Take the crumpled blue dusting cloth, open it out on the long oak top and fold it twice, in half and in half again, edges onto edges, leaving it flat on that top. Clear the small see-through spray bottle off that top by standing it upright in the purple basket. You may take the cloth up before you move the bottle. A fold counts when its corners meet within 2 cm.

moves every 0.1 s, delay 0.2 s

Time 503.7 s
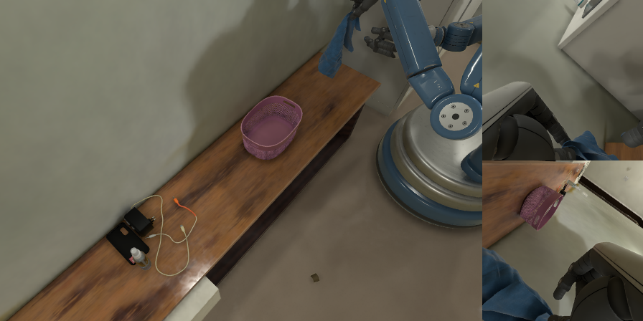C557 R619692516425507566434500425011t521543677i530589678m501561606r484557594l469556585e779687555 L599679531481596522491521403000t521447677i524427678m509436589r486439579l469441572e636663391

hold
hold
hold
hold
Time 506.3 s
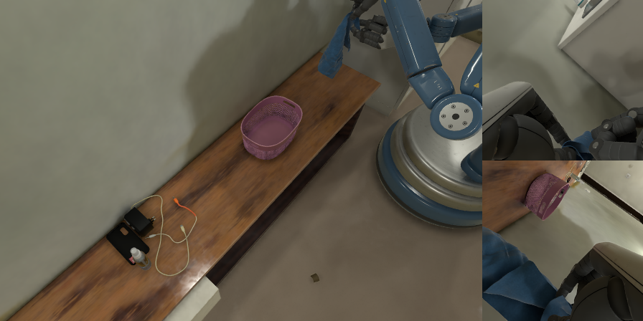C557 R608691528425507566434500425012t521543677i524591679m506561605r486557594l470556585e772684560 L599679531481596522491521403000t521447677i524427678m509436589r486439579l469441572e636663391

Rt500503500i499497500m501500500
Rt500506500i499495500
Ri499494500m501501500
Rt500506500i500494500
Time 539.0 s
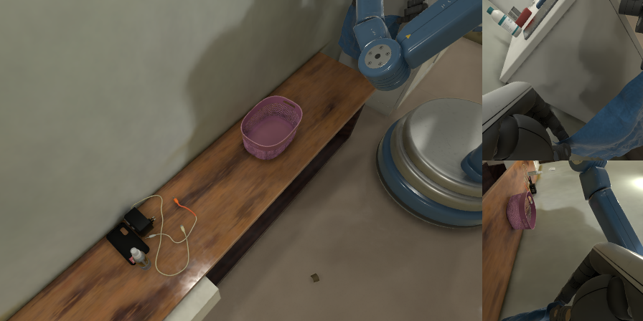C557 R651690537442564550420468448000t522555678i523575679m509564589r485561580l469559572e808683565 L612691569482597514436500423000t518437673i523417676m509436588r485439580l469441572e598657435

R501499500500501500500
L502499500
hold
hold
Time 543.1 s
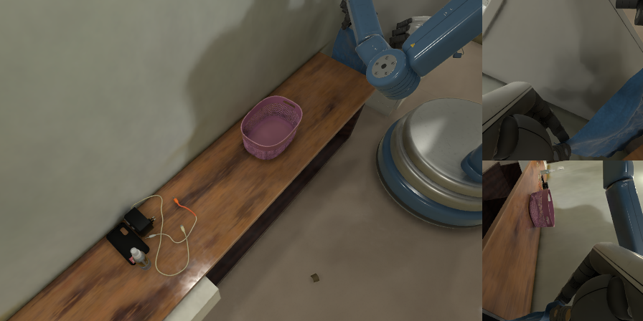C557 R646722534442566549421470447000t522555678i523575679m509564589r485561580l469559572e808688553 L606722567481597517434500425000t518437673i523417676m509436588r485439580l469441572e605662427

R475520471501495495500 L474521470
R475519470500494496500 L475521470
R475519471500494496500 L474520470e501492482
R475518472499494496500 L475519471
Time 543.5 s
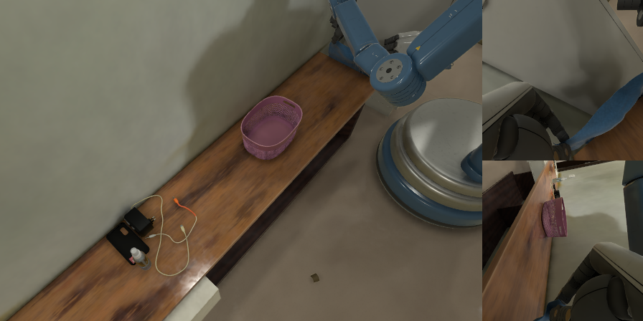C557 R635732522444568547423476441000t522555678i523575679m509564589r485561580l469559572e793689551 L596732555481597517434500425000t518437673i523417676m509436588r485439580l469441572e604657418

R476516473498494497500 L476518471500500500500
R477515473497493498500 L476516472501500500500
R478514474496493498500 L476515472
R478513475495493498500 L477514473501500499500
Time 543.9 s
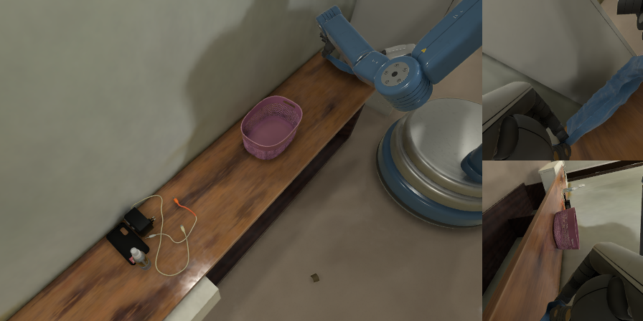C557 R624740509443572541427479435000t522555678i523575679m509564589r485561580l469559572e779689549 L584741542481597518434501425000t518437673i523417676m509436588r485439580l469441572e605654411

R478512475495492499500 L476514474
R477512476495492499500 L477515473501500499500
R477513475495493499500 L477514473
R477513476495493498500 L478514473501499499500
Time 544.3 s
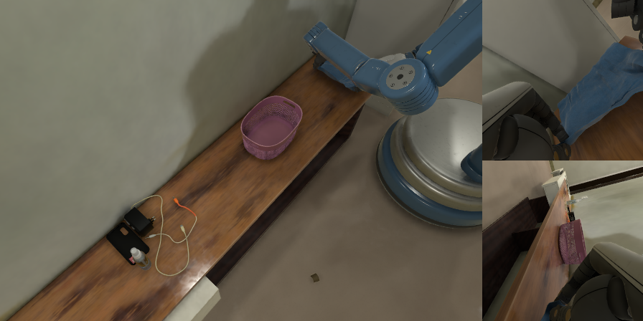C557 R616746499442574532433478429000t522555678i523575679m509564589r485561580l469559572e766686550 L576746532483597520434504425000t518437673i523417676m509436588r485439580l469441572e606652406

R480511477496493498500 L479512476
R483508483496494499500 L482511479500500500500
R489506486497496499500 L487507485500500500500
R493504491497497500500 L492504490
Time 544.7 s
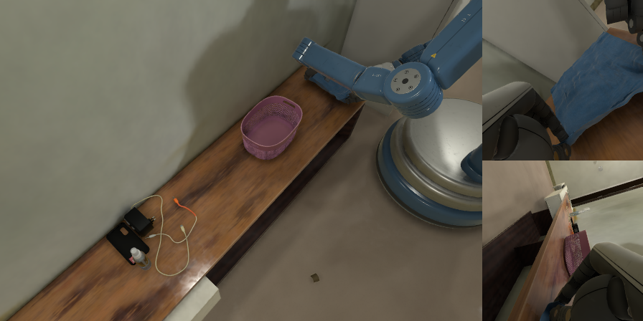C557 R607752489441577523438476425000t522555678i523575679m509564589r485561580l469559572e752682549 L567752522484596521435506425000t518437673i523417676m509436588r485439580l469441572e608653404

L497501495
R500500499
hold
hold
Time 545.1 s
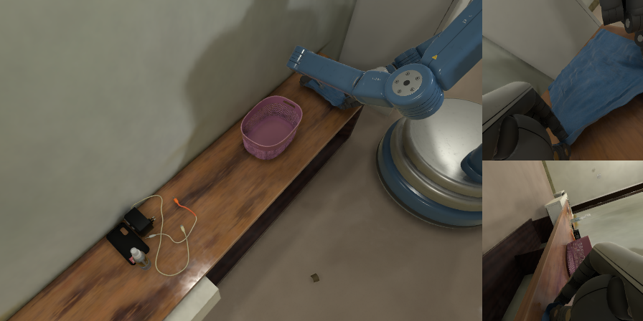C557 R604753486441578519441474424000t522555678i523575679m509564589r485561580l469559572e749681549 L564754519485596522435507425000t518437673i523417676m509436588r485439580l469441572e609653404

hold
Rt502524491i504477491m500500501r500500501l500500501 Lt505489496i502514495m500500502r500500501
Rt500509496i501493497m500499507r501497504l500500503 Lt504501500i501506499m500500503r500502505l500500503
Rt500493498i499512500m500498512r500499507l501498506 Lt503515502i499496501m500504510r501505508l502504507
Rt499488499i498515500m500500510r500498508l502496510 Lt503519503i499493502m499502515r500502507l501504510
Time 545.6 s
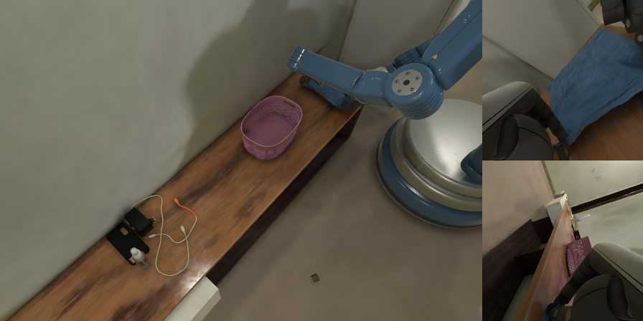C557 R604753486441578519441474424000t522555677i523575679m509563591r486560581l468559574e749681549 L564754519485596521435506425000t518438674i523417676m509437590r486440581l469441573e608653404

Rt499486500i497520501m500500508l501497508 Lt501518503i498491502r500501504
Rt500491501i499508500m500499505r500500503 Lt500509501i499496501r500500503l500500505
Rt500497500m499499504r500500503l500500503 Lt500503500r500500503
Rr500500503 Lm500499501r500500503l501500502
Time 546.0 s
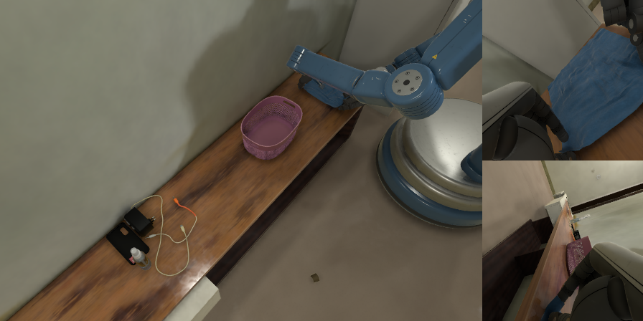C557 R604753486441578519441474424013t521543676i521592679m509563602r486558589l469556583e749681549 L564754519485596521435506425011t521457677i522410678m509439604r486442588l469445582e608653404

R500499499i500499499r500500503l501500501 L500499499r500500503
Rr500499502 Lr500500503
R499499499 L499499499501500500500m500500501
Rr500499501 Lt500499500r500500501
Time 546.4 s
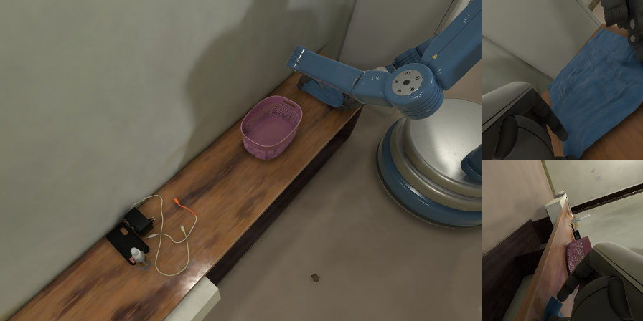C557 R604753486441578519441474424012t521543676i522590678m509562605r486558593l470556585e749681549 L564754518485596521435506425013t521458676i522409678m509438605r486443593l470445585e608653404

R499499499 L499499499i500500499
Re492495503 L499499499m499500500
R500497497 L498498499i501500500
R501495496 L497495499
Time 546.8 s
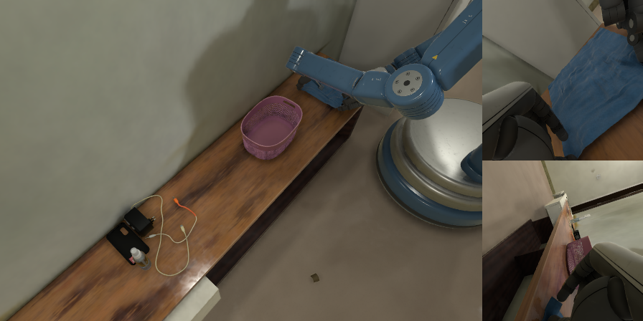C557 R603754486441578519441474424012t521542676i522590678m509562605r486557593l470556585e748680549 L563754518485596522435507425012t521457676i522410678m509438606r486443594l470445585e609653404

R502491493t500495500i499505500 L495491499t500505500i500495500
R503487492501500500500t500492500i499509500 L494486500t500509500i500492500
R506482494502500499500t500489500i499512500e505504498 L496481502499500501500t500512500i500489500
R510478499503501499500t501489500i500512500e511507497 L501477507498501501500t500512500i500488500m499500500
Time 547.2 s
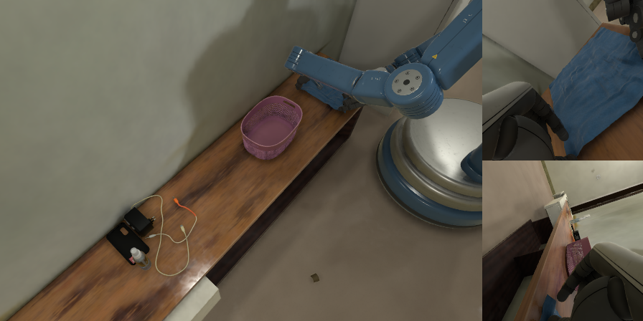C557 R604751483441578519441474424018t521538676i522594678m509562605r486557593l470556585e748680549 L561752518485596522435507425018t521461676i523407678m508438606r486443594l470445585e608652404

R514475509505502498500t501491500i500509500e517508499 L510475513498501502500t500509500i500490500
R516476520508503497500t500494500e516504506 L520475520497500502500
R519481529510503496500e514501512 L530479525497500502500i499497500
R520487536511503495500e518503509 L535484530
